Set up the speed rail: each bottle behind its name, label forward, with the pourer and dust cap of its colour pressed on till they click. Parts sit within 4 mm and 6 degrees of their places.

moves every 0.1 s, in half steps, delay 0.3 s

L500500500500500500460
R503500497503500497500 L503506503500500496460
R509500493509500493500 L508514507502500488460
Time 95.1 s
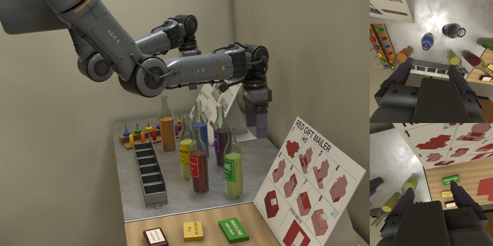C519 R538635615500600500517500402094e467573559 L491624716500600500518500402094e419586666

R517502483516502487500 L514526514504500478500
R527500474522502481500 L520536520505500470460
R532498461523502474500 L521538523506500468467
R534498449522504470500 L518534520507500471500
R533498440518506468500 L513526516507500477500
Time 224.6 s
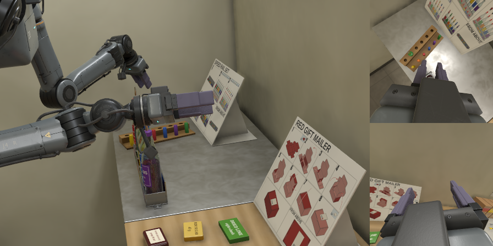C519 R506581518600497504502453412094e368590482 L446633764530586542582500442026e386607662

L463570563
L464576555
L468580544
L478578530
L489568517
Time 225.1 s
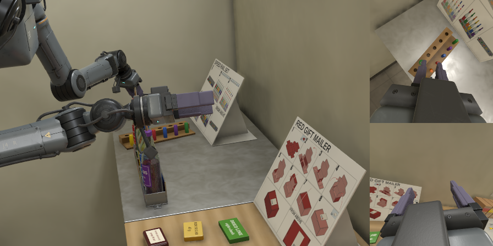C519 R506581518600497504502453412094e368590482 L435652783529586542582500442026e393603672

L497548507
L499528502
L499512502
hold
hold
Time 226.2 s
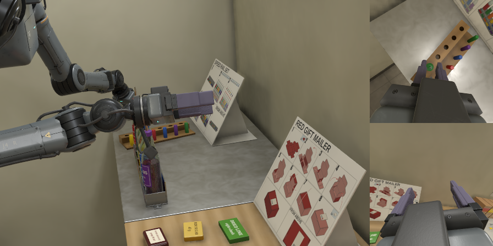C519 R506581518600497504502453412094e368590482 L431671789530586543582500442026e391600681

L500536500
L500522500
L500510500
hold
hold
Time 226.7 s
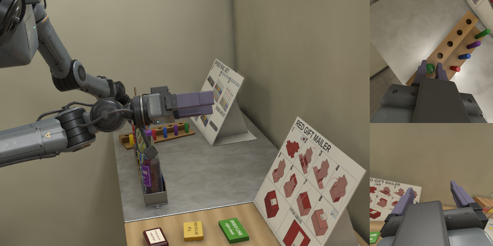C519 R506581518600497504502453412094e368590482 L431683789530585543582500442026e391598686

L500500500500500500474
hold
hold
hold
hold
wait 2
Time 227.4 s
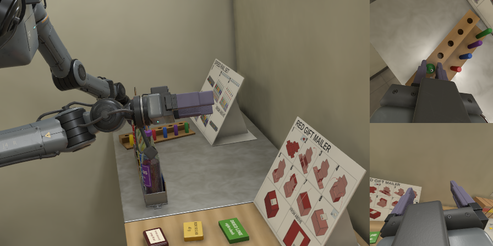C519 R506581518600497504502453412094e368590482 L431683789530585543582500442024e391598687

hold
L500478500
L500454500
L501428496
L504408491
L504402478
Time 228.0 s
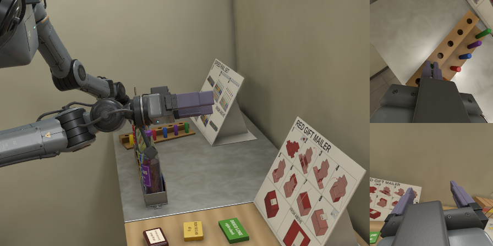C519 R506581518600497504502453412094e368590482 L431681789530585543582500442007e391598686

L505404464e509516443
L508410450
L514416441
L513418437
L512420434
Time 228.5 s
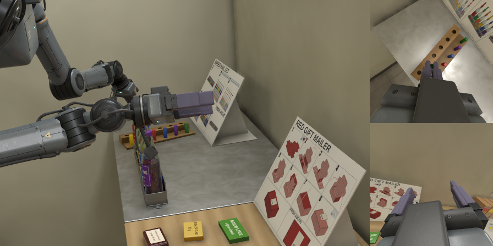C519 R506581518600497504502453412094e368590482 L432657784530585543582500442007e391603673

L514420435500500500500
L514420435
L514420435500500500500
L513422432
L513430432
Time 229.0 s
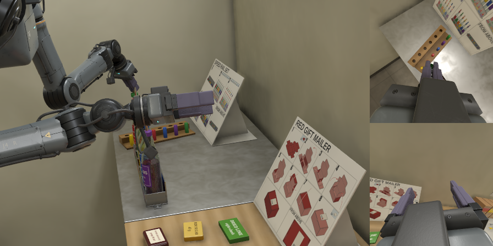C519 R506581518600497504502453412094e368590482 L435634767530585543582500442007e389606659

L514442428
L518466419
L519490411
L516516412
L515536420
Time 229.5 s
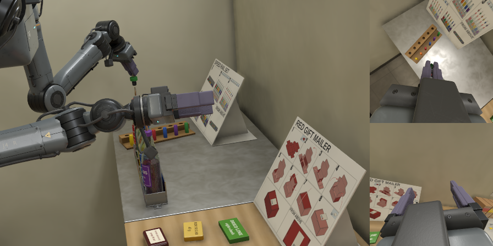C519 R506581518600497504502453412094e368590482 L439614748530585544582500443007e376608657

L514550435
L511554449
L506546468
L504530484
L503514493
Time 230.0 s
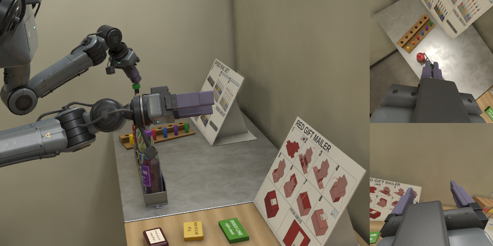C519 R506581518600497504502453412094e368590482 L443619725530585544582501443007e353606661

hold
hold
hold
hold
L499504502
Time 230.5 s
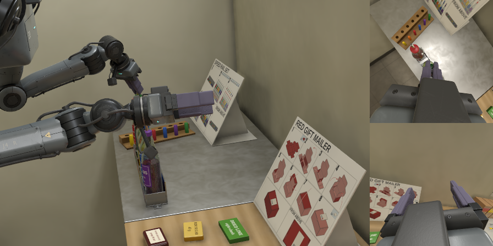C519 R506581518600497504502453412094e368590482 L444626721530585543582500443007e347603664

L501514503
L501526503
L500536500
L500534500
L498524499
